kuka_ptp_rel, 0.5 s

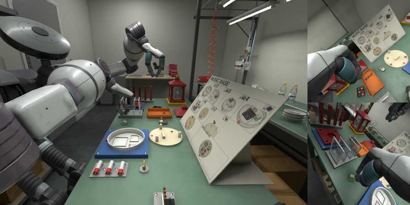R joints 130 35 -77 136 -109 81 -118, 523 68 65, 0 -1 -100, 75 66 -1, 0, tips 23 47 150, 25 66 151, 8 54 91. L joints 142 56 -69 118 81 -98 60, 663 207 255, 0 0 -100, -100 0 0, 0, tips 22 -46 151, 25 -67 151, 9 -54 91. Torso joints 281. Camera 792 -577 346, -16 94 -31, 98 17 1

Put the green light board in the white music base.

R: PTP_REL {A1 -0.42, A2 -0.96, A3 -0.70, A4 -0.21, A5 -1.09, A6 0.13, A7 0.25}
R: GRIP(9.5)
L: PTP_REL {A1 -0.09, A2 0.05, A3 -0.03, A4 -0.10, A5 -0.04, A6 0.11, A7 -0.12}
L: GRIP(8.9)
